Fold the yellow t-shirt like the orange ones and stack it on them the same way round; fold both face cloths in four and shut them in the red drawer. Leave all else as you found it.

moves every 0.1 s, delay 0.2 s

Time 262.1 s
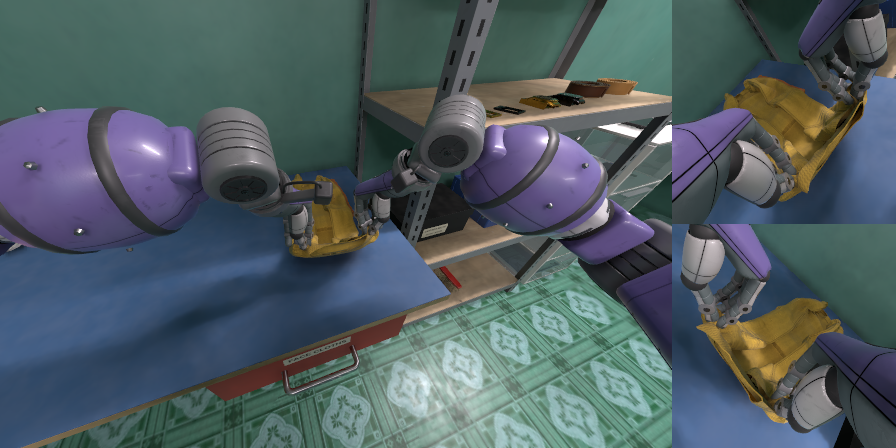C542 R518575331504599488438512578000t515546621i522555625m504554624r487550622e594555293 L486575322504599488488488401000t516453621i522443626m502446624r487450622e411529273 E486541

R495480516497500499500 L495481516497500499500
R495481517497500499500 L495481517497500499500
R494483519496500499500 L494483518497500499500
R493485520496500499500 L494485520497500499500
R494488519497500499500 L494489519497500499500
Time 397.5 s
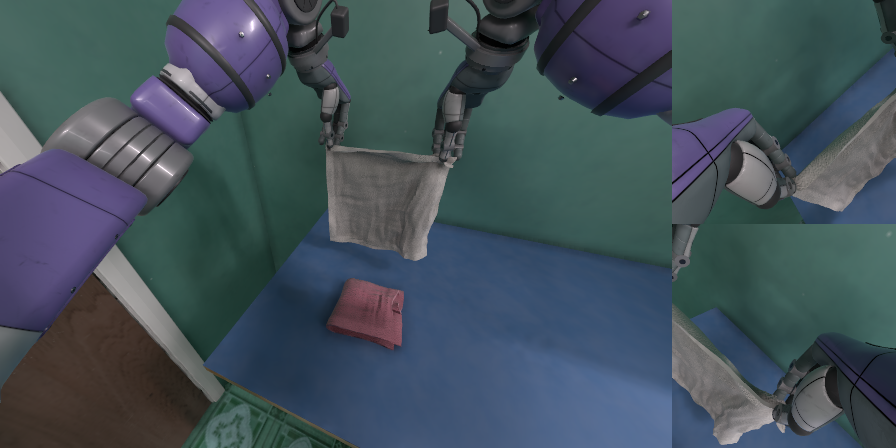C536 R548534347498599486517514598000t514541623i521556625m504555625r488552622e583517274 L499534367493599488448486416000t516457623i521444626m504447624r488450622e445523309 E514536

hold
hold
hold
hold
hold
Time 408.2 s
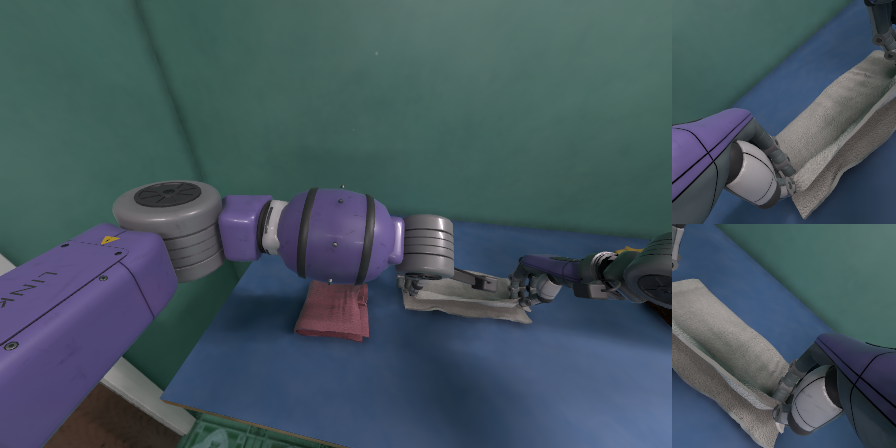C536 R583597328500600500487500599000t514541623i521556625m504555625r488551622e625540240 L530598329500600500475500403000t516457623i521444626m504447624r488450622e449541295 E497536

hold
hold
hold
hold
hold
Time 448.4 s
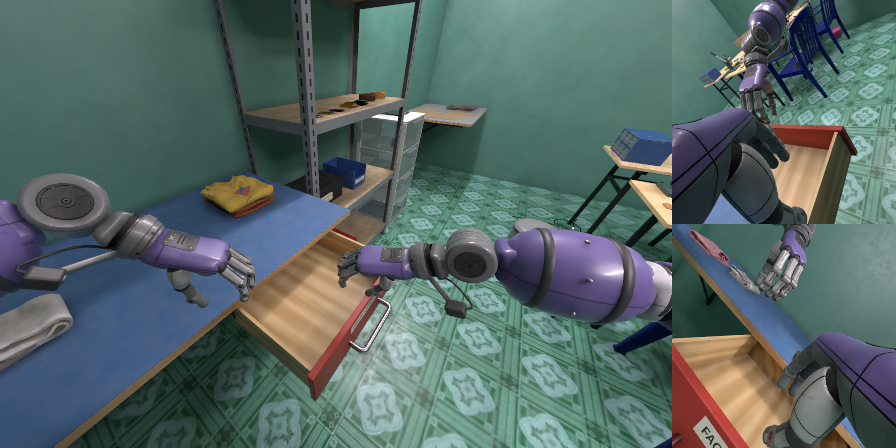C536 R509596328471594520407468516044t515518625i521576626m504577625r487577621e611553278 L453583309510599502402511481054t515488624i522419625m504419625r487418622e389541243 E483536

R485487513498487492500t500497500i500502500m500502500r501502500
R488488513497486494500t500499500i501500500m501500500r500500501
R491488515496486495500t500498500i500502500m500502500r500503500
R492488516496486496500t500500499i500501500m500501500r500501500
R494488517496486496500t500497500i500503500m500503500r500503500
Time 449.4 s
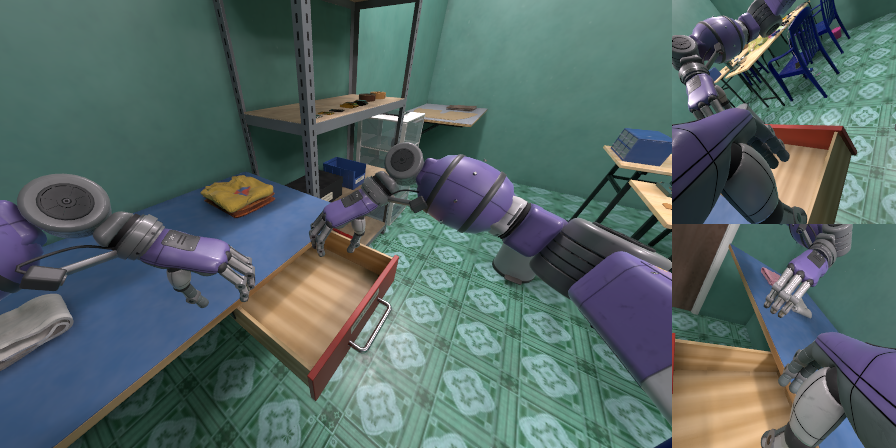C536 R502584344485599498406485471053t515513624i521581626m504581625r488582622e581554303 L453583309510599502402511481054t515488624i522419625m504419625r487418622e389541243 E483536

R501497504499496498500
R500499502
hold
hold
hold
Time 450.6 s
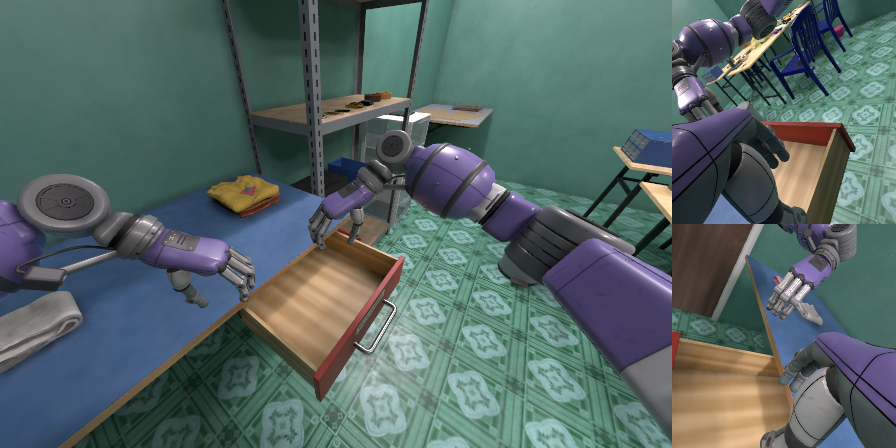C536 R501583345487599496407486466055t515512625i521582626m504582625r488582622e576553305 L453583309510599502402510481054t515488624i522419625m504419625r487418622e388541243 E483536

B525531565
B527534572
B529537576
B530538578
B529537576
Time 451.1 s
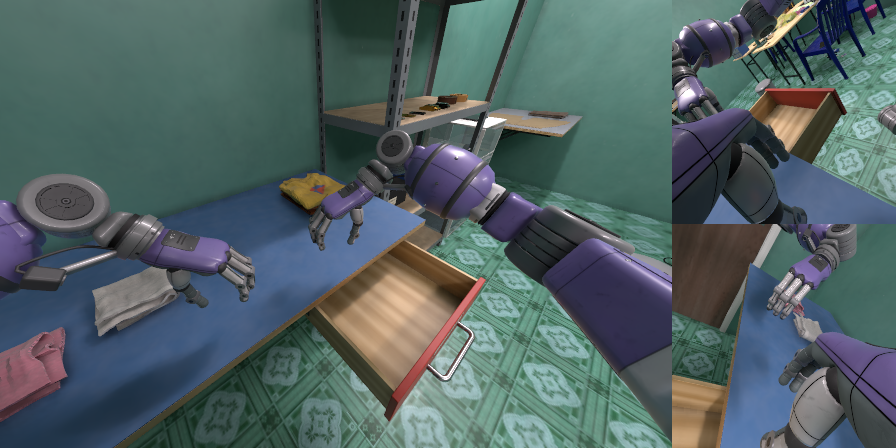C536 R502583345487599496407486466055t515512625i521582626m504582625r488582622e571553308 L453583309510599502402510481054t515488624i522419625m504419625r487418622e385541240 E483536

B528535574
B525532567
B522528559
B519524551
B515517538
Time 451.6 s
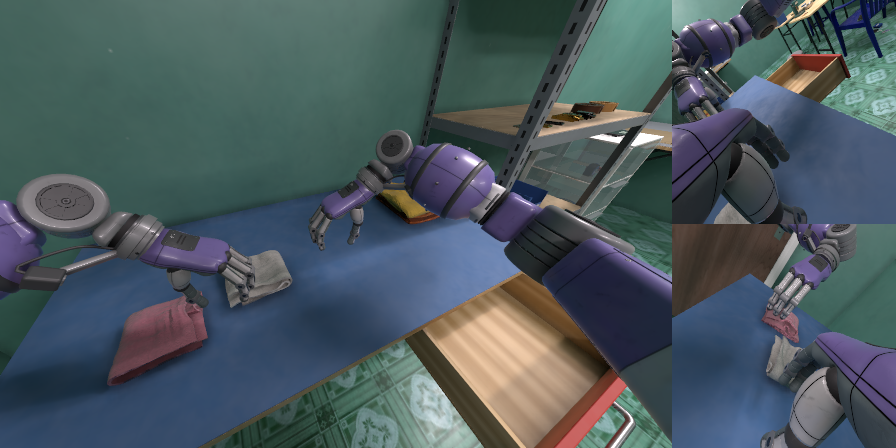C536 R502583345487599496407486466055t515512625i521582626m504582625r488582622e573553307 L453583309511599502402511481054t515488624i522419625m504419625r487418622e386541241 E483536

B510511525
B505506512
hold
hold
hold
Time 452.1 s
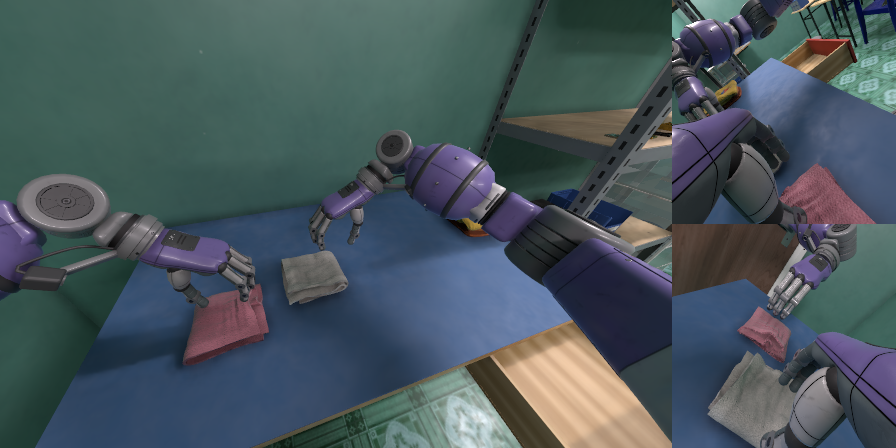C536 R502583345487599496407487466055t515512625i521582626m504582625r488582622e577553305 L453583309511599502402511481054t515488624i522419625m504419625r487418622e389541243 E483536

hold
hold
R500502500t500501500m500499500 L496500499
R501504500500501501500t500502500i500498500m500498500r500498500 L491501498500499499500t501499500i499501500r500501500
R501507499499501502500t501505500i500497500 L485503498501498498500m500501500
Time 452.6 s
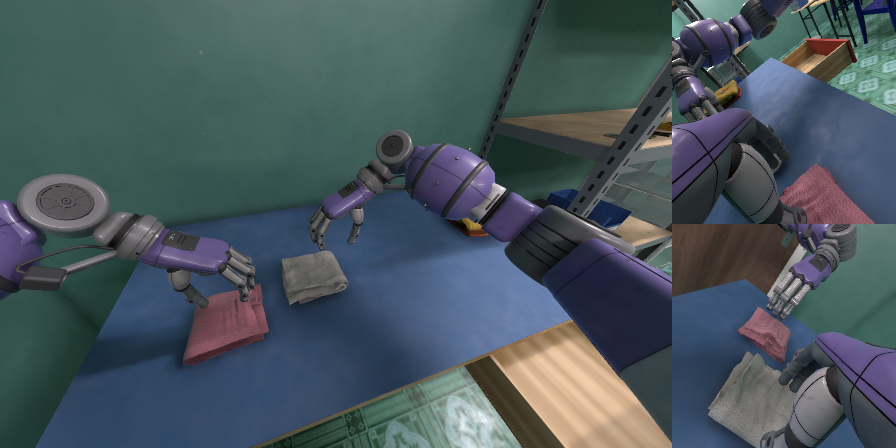C536 R502583345487599496407486466055t515512625i521582626m504582625r488582622e577553305 L453583309511599502402511481054t515488624i522419625m504419625r487418622e388541243 E483536

R501509499499501502500t500502500i500498500m500498500r500498500 L481504497501498497500t500498500i500502500m500502500r500502500
R501511499499501502500t500503500i500498500r500498500 L478505497500497497500t500495500i500502500
R501512499499502503500t500508499i500495499m500497499r500497500 L477507497501497497500t500498500m500502500r500502500
R501513499499502503500t500501500i500499500m500499500r500497500 L479510496501497497500t500497500i500502500r500502500
R501513500499501503500t500505500i500497500m500497500r500497500 L481511497501497497500t500492499i500505499m500503499r500503500
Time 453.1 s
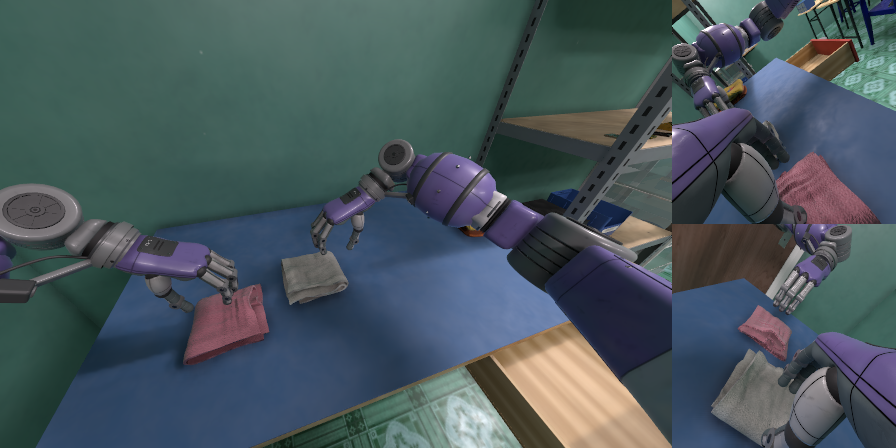C536 R502588345483598495407482469045t515517624i521577625m504579625r488579622e579556303 L443585308515599504404516477048t515484624i521421625m504421625r487420622e385544235 E483536

R501513500499501503500t500499500i500499500m500498500 L485511498501497497500t500499500i500501500m500501500
R501513500499501502500t500503500i500498500m500499500 L488512498501497497500t500495500i500503500m500502500r500502500
R500514500t500498500m500499500 L492513499500497497500t500502501i500500501
R499513500499500501500 L496514499500497498500t500498500i500502500m500501500r500501500e499503495
R500513499 L499516500501498498500t500502500i500499500m500501500e500504498
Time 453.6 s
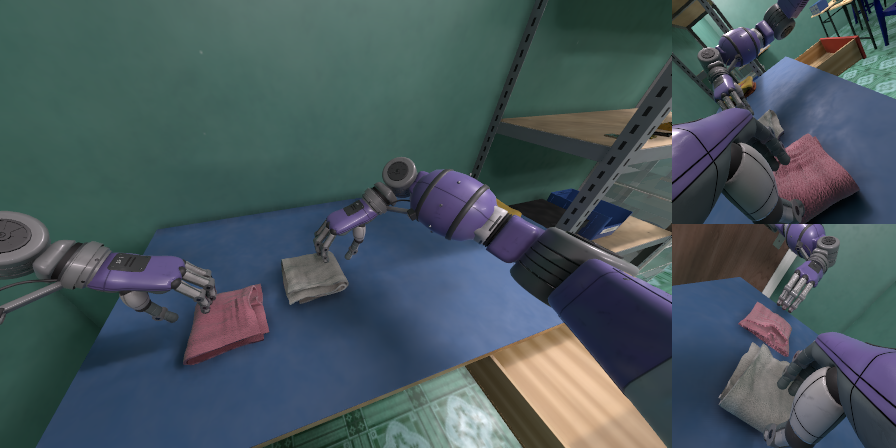C536 R502594345479598494407478471040t515520624i521575625m504576625r488576622e579560302 L436591307520598506406521472040t515479624i521425625m504423625r487423622e384547230 E483536

R500513499 L500517500t500502500e501506500
R500512500i500501500 L501517500i500499500e501506501
R500510501 L501516500
R500508500 L501513500
R500505500 L501510500
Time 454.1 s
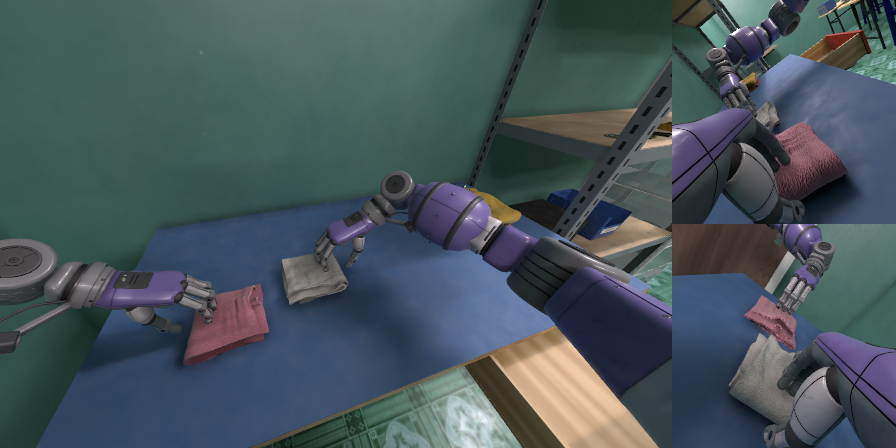C536 R502601345478597493407477471042t515518624i521575625m504576625r488576622e579563301 L435600307522597507407523470042t515481624i521424625m504424625r487424622e384550229 E483536

hold
R499503500500500500500
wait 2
R499504499t500501500i500498500m500498500r500499500 L501503500t500499500i500502500m500502500r500502500
R498504499500500499500t500504500m500499500r500495500 L502504501499501501500t500496500m500501500r500506500
R498504499t501510499i500495500m500498500r500495500 L503504501499501500500t501490499i500505500m500502500
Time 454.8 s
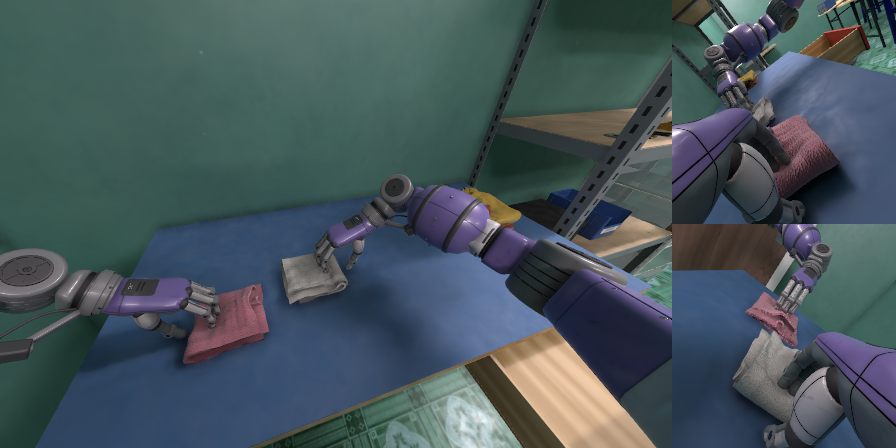C536 R502602345478597493407477471042t515518624i521575625m504575625r488576622e579564301 L435602307522597507407523470042t515482624i521425625m504425625r487424622e384550229 E483536

R497504499499500501500t501512498i500494499m500497499r500495500 L502504500500500499500t501488498i500505499m500502500
R498503499499500503500t501515497i500491498m500495499r500496500 L502503500501500498500t501485497i500508499m500504500r500503500
R499502500499500503500t500508498i500493499r500496500 L501502500501500497500t500491498m500504500r500504500
R499503500499500503500t500509498i499492499m500496500r500496500 L501503500500500497500t500491498i500508499m500505500r500504500
R499503500499500503500t500507499i499493499m500496500 L501503500500500497500t500493498i500508498m500505499r500504500
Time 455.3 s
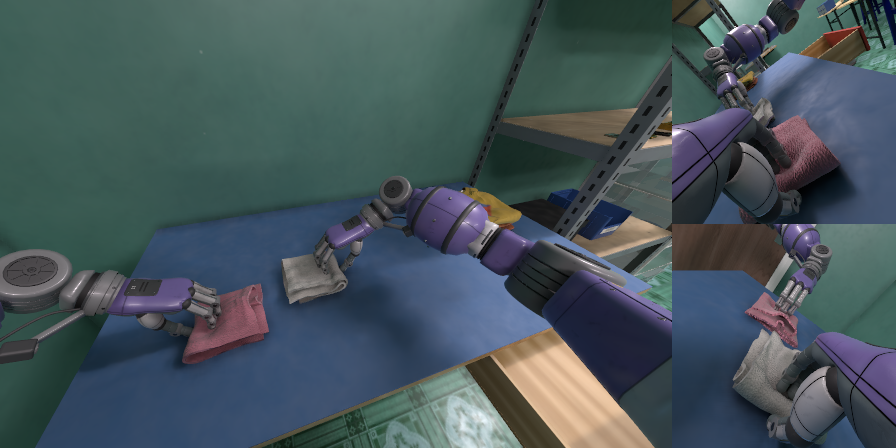C536 R501602344475597493408474471020t516534622i521568624m504570624r488569622e578564301 L437602307525597508408526471020t516466622i521432625m504430624r487431622e384551230 E483536

R499503500499500503500t500507499i500493499m500496500r500497500 L501503500501500497500t500495499r500504500
R499503500499500503500i500493499m500496500r500496500 L500503500501500496500i500506499m500504500r500504500
R499503500498500504500i500493499m500496500r500496500 L500503500501500496500
R499503500498500505500t500506498i500493499m500496500r500496500 L501503500501500495500t500496499i500506499m500503500r500503499
R499504500498500505500m500496500r500496500 L501503500501500495500t501494499i500506499m500504500r500503499
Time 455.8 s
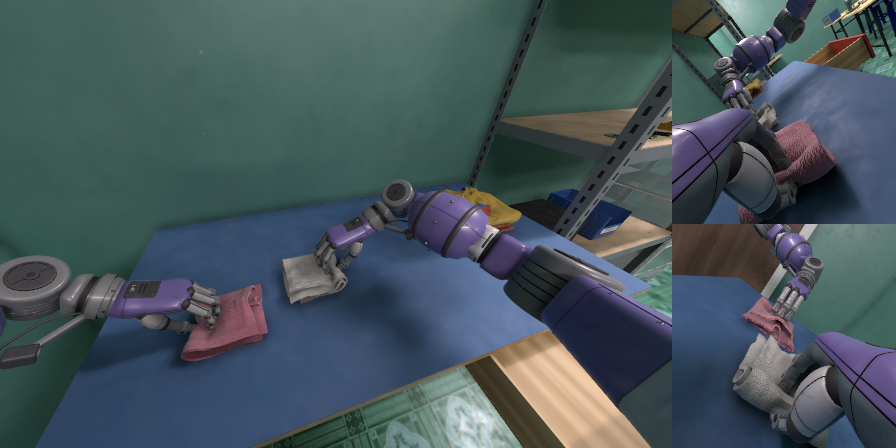C536 R500602344469594491410467471012t516537622i521564624m504566624r488564622e578566300 L438602308531594510410533472012t516462621i521436624m504434624r487435622e385553229 E483536

R499504500498500506500t500506498i500494498e500503498 L501503500502500494500i500506499r500503500
R499504500497500507500m500497499r500497499 L501504500502500492500t501493498i499507498m500504499r500503500
R499504500497500508500t500505499i499495499m500498500 L501504501502500492500r500503500
Rt500504499i499496499 L501503501501500494500t500496499i500505499m500503499
Lt500499500i500503499
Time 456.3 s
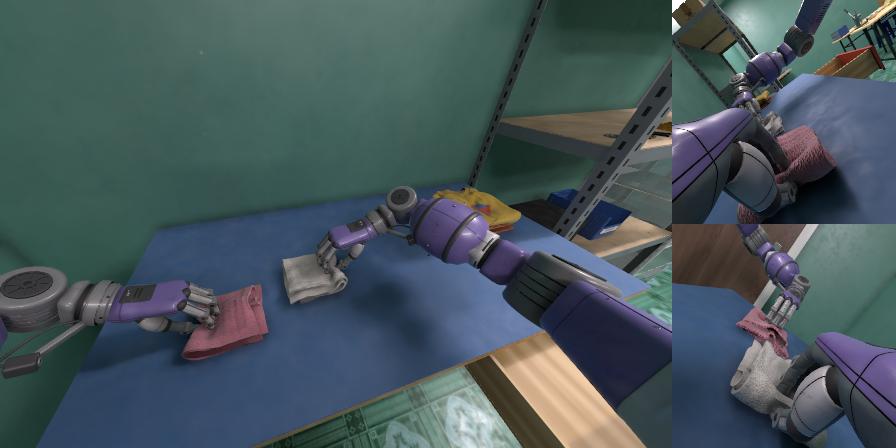C536 R499603344457589487415455473010t516537622i521562624m504563624r488561622e578569299 L438603308543589514415545473009t516461621i520438624m504436625r487439622e385557228 E483536

R499503500500500500500t500502500i500496499r500498500 Lt500500501m500502500
Rt500501500i500497500m500499500 Lt500501501i500502500r500502500
Rt499499501i500498500 L500503500t499502501i500501500m500501500
Rt499498501 Lt499502501
Rt499498501i500499500 Lt499503501r500502499
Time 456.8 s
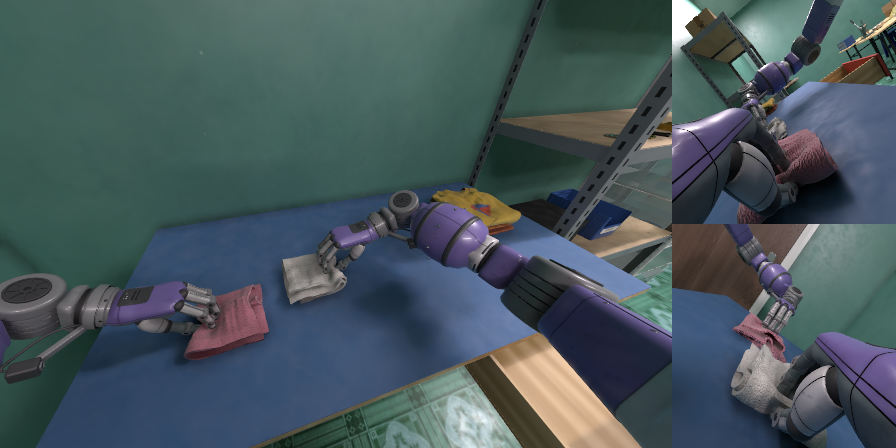C536 R499603344455588487416453473010t516537623i521562625m504563625r487560622e578569299 L438603308545588514416547473011t516463623i521438625m504436625r487440622e385558227 E483536

Rt499497501m500500501r500498500 Lt499503501
R500504500499500503500t500501500i500497499m500499500 L500503500501500497500t500498500i500503500m500502500
R500505500497500507500t500502500i500496499 L500503500502500493500t500497499
R500505500496500510500t500507498i500493498m500497499 L500504500502500490500t500491497i500506498m500504499r501502500
R500505500497500510500t500511496i500491497m500496498 L501504500503500490500t501488496i500508497m501505498r501503500
R499505500498500508500 L501504500503500492500t501488496
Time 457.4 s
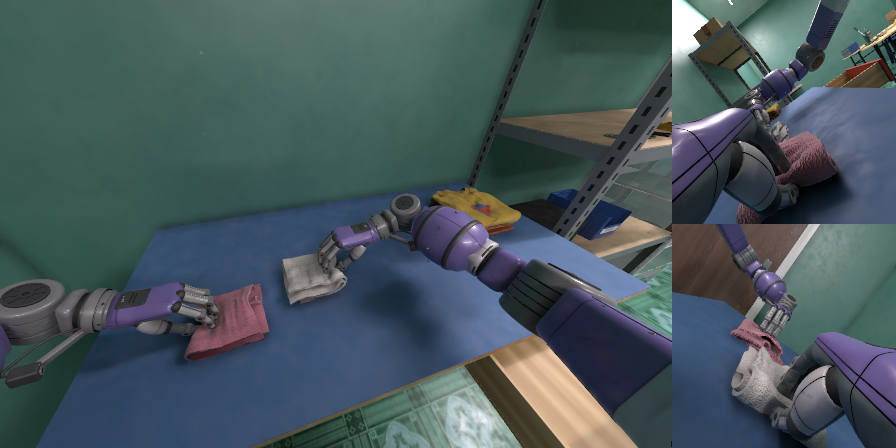C536 R499603344448584484420445475009t516538623i521562625m504562625r487559622e577572298 L439603308552584516420555474010t516463623i521439625m504437625r487440622e386561227 E483536

R498504499498500506500m500496499 L501503501502500494500
R497504499498500503500 L501502501
L502502500500500498500r500502499
L501502500
hold
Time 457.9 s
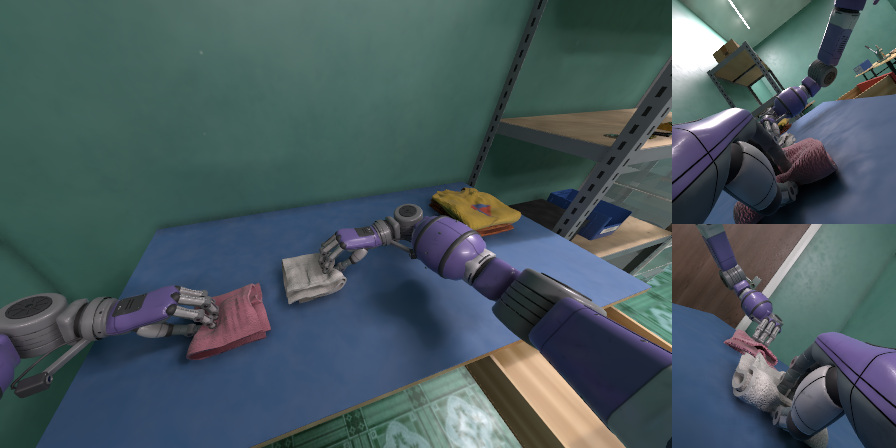C536 R498603344440578482426437476008t516539622i521562625m504562625r487558622e575574297 L439603308560577519426563476008t516461622i521440625m504438625r488441622e387564226 E483536

hold
R499500499500500499500 L501499500499501501500e501503500
R498497499501500498500 L502496501499501503500e501502499
R497493499501500496500i499491497 L502492501499500504500e499499499
R497489499501500495500t501510497 L502489501499500504500e498495498
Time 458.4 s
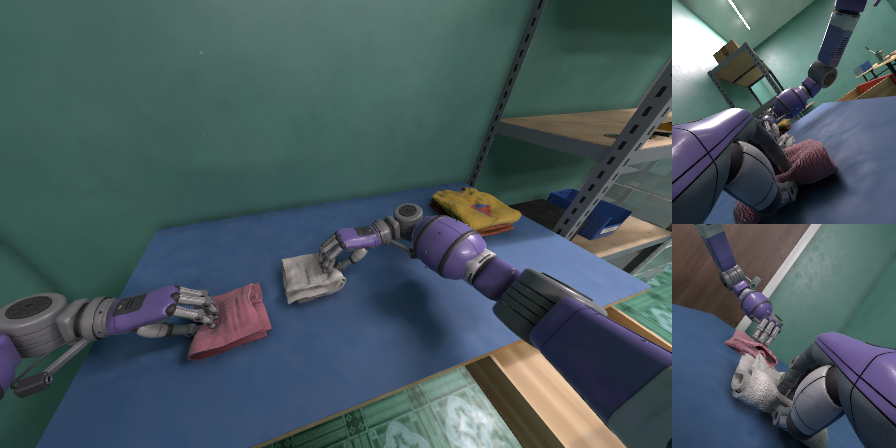C536 R498602343441579483424439476008t516539622i521562625m504562625r487558622e576574296 L440602308558579518424561476008t516461622i521440625m504438625r488442622e388565226 E483536

R498487499501500495500 L502487500498500505500i499508498m500505499e497493499
R498486500502500495500r500499500 L502486501498500505500e497491500
R498488499502500495500i500491497m500495498 L502487501498500505500t500489496e497491501
R498488499502500496500 L501488501499500505500i500508497m500505498r500502500e497490501
R498490499501500497500 L502491500499500504500t500488496
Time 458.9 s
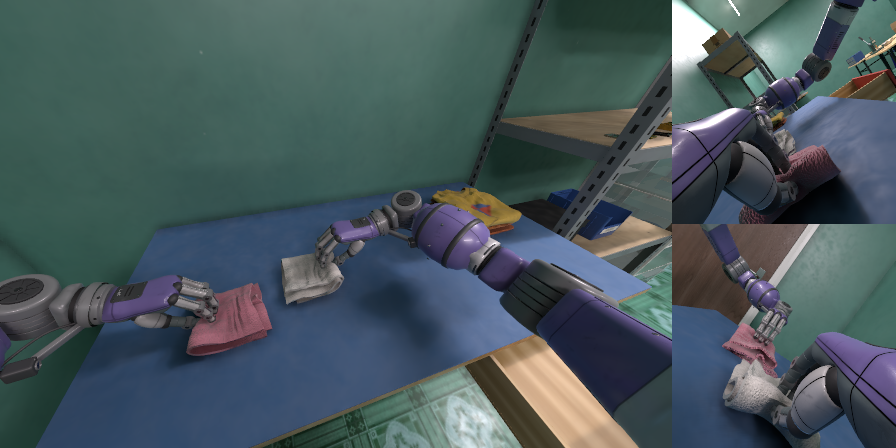C536 R497596343449585485419447474007t516539623i521561625m504561625r487557622e578570298 L441596308551585516419553475007t516461623i520440625m504439625r488443622e386561226 E483536

R498492500500500497500r500499500 L501492500499500503500
R499496500t500511496i500491497 L501496500
hold
hold
L500500500
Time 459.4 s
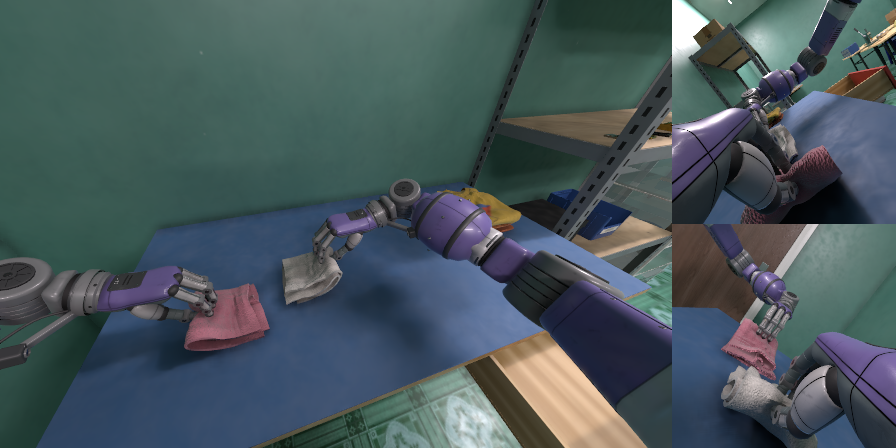C536 R497593343452587485417450474007t517539623i521561625m504561625r487557622e578568299 L441593308548586515418550474007t516461623i521441625m504439625r488444622e385559226 E483536

R500499500
R498497500 L501497501
R496495499501500499500 L503494501500499501500
R494491498 L505490502500499502500
R493488498501501498500 L506488502499499502500
R492484498500501498500 L507484503499499502500
R493483498500501497500 L507482503499499502500
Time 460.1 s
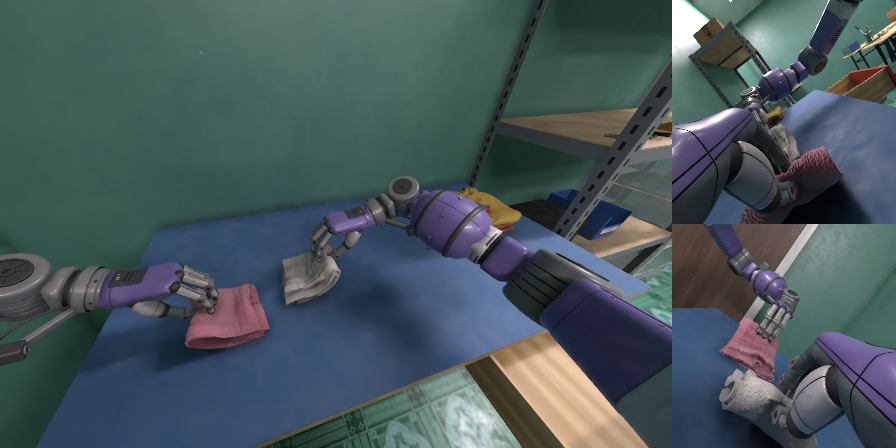C536 R494590342454588486416452474007t517539623i521561625m504561625r487557622e578566300 L443590309546588515417548473007t516461623i521441625m504439625r488444622e385557227 E483536

R495481499501503498500e504488504 L505480504500497502500
R497481500501505498500 L502481503500496502500
R499481500500506498500 L501481503499494502500
R500481500500507498500 L500481504499493502500
R500481500500507499500 L500483504500494502500
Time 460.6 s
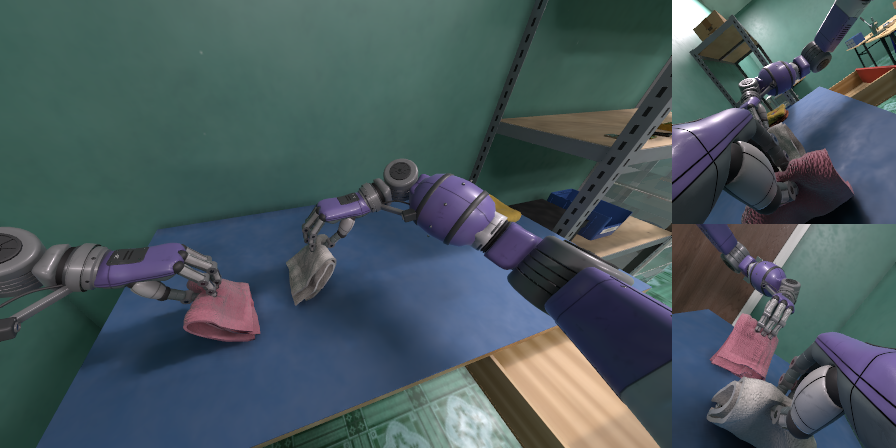C536 R492580342457590490413456480007t517539623i521561625m504561625r487557622e580561301 L445580311542589516417545467007t516462623i521441625m504439625r488444622e384552228 E483536

R500484500501506499500 L500485504500495501500e497489498
R500488500500505499500 L499489503500496501500
R500492500500504499500 L499492503500497500500
L499496501500498500500
R500499500
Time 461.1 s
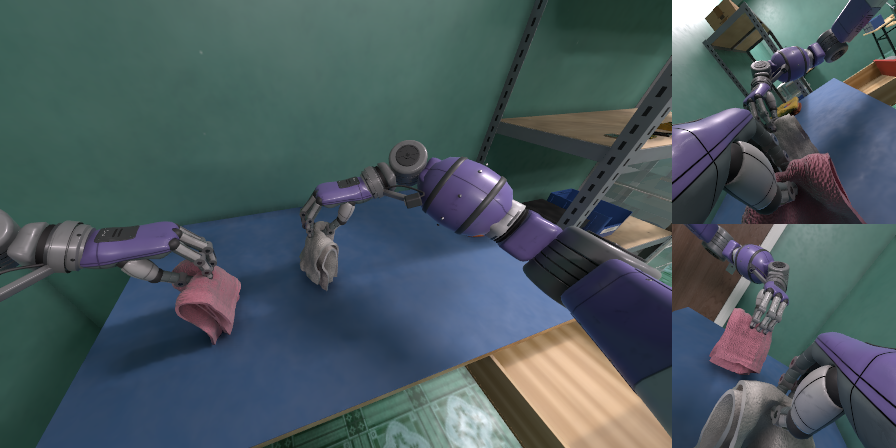C536 R492573342458591494410458488007t516539623i521561625m504561625r487557622e584557301 L444573313538590519419543460007t516462623i521441625m504439625r488444622e383548227 E483536

hold
hold
hold
hold
hold
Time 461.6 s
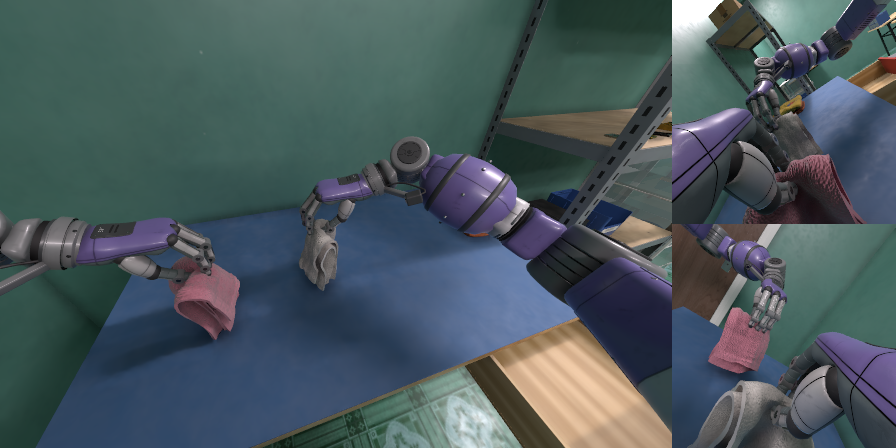C536 R492572342458591495410458489007t516539623i521561625m504561625r487557622e584557301 L444572313538590520419543459007t516462623i521441625m504439625r488444622e383548227 E483536

hold
hold
hold
hold
hold
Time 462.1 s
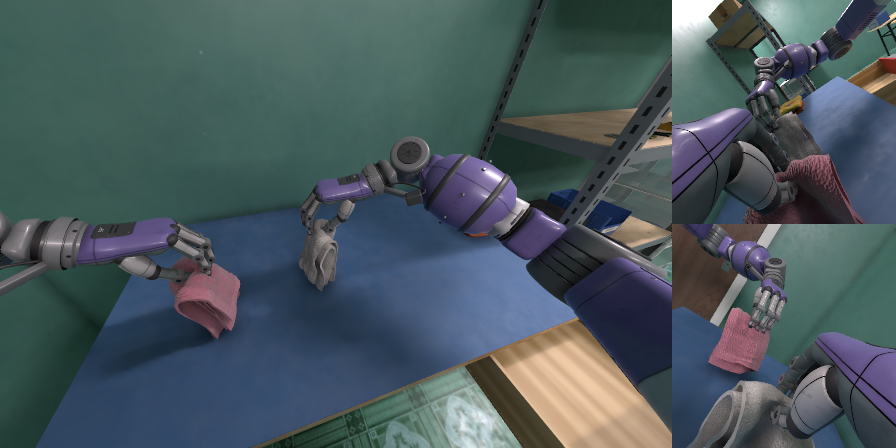C536 R492572342458591495410458489007t516539623i521561625m504561625r487557622e584557301 L444572313538590520419543459007t516462623i521441625m504439625r488444622e383548227 E483536

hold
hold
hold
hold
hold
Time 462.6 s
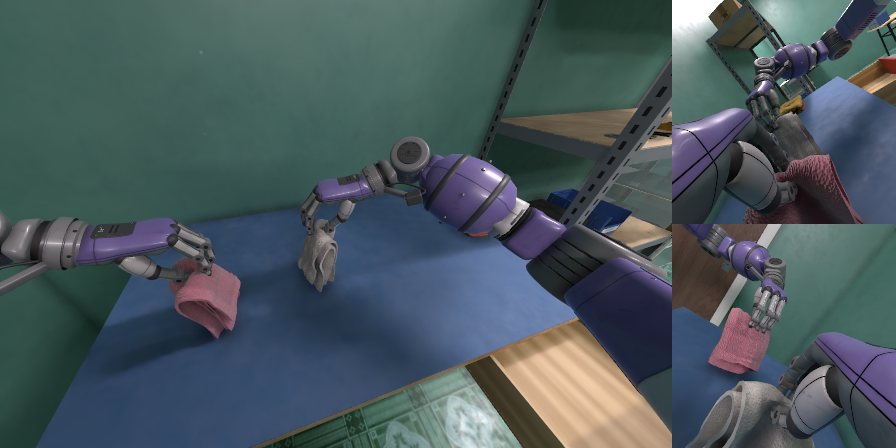C536 R492572342458591495410458489007t516539623i521561625m504561625r487557622e584557301 L444572313538590520419543459007t516462623i521441625m504439625r488444622e383548227 E483536

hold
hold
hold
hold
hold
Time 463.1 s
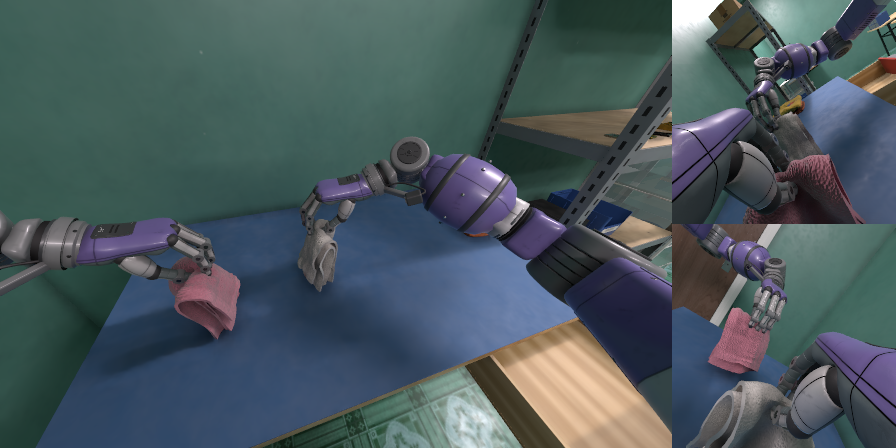C536 R492572342458591495410458489007t516539623i521561625m504561625r487557622e584557301 L444572313538590520419543459007t516462623i521441625m504439625r488444622e383548227 E483536

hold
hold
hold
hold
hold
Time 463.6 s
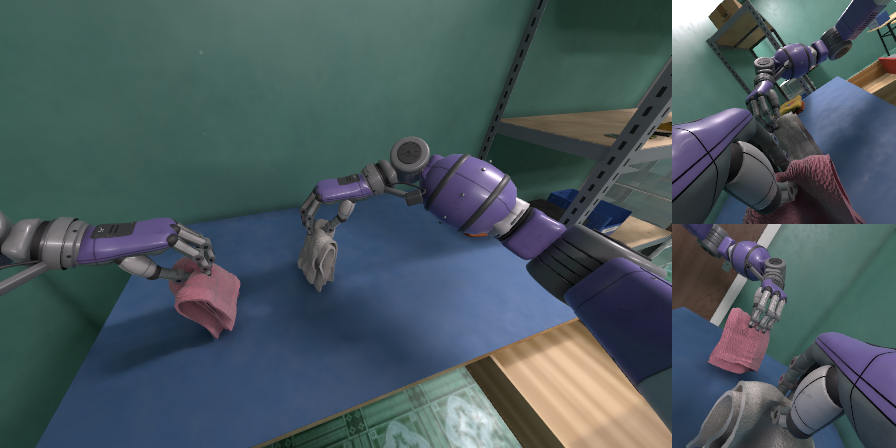C536 R492572342458591495410458489007t516539623i521561625m504561625r487557622e584557301 L444572313538590520419543459007t516462623i521441625m504439625r488444622e383548227 E483536

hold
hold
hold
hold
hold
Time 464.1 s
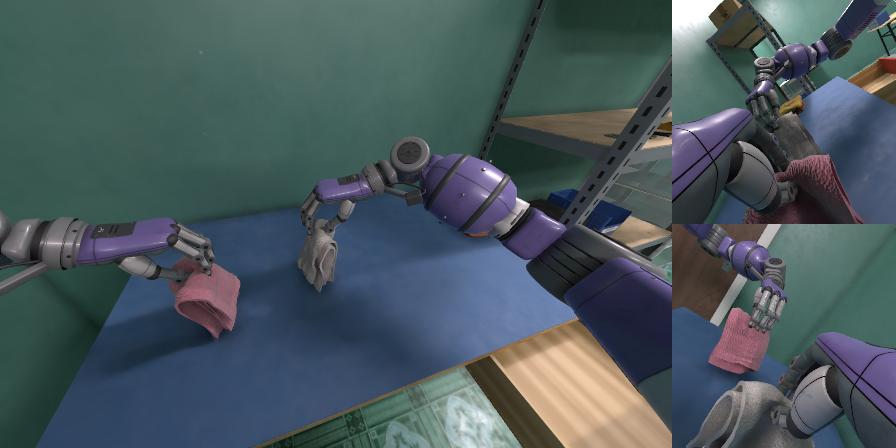C536 R492572342458591495410458489007t516539623i521561625m504561625r487557622e584557301 L444572313538590520419543459007t516462623i521441625m504439625r488444622e383548227 E483536

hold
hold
R500497501500502500500 L500497501499498500500
R500494501500504500500 L499494502499496500500
R500489502500507500500 L499490503500493500500
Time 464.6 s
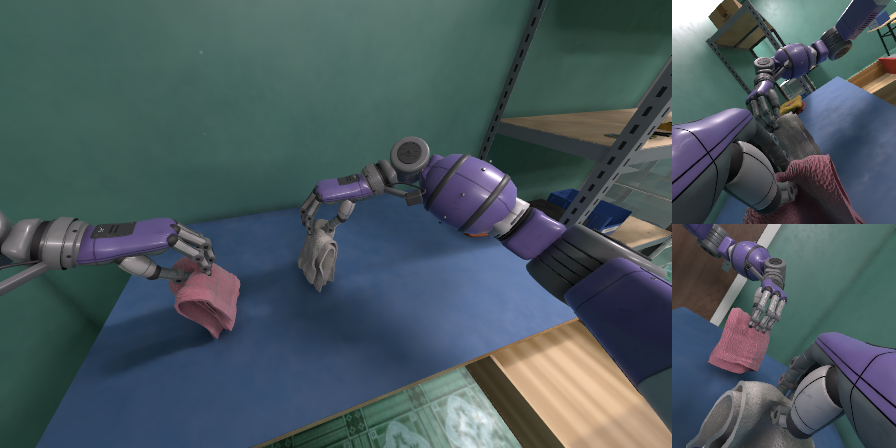C536 R492572342458591495410458490007t516539623i521561625m504561625r487557622e584557300 L444572313538591520420543458007t516462623i521441625m504439625r488444622e383547227 E483536

R500487502500510500500 L498488504501491500500
R500487502500512500500 L498487505500489500500
R500489503500513501500 L498488505500488500500
R500493504501513501500 L498493505500488500500
R500497503501513501500e512492495 L497497505501487500500
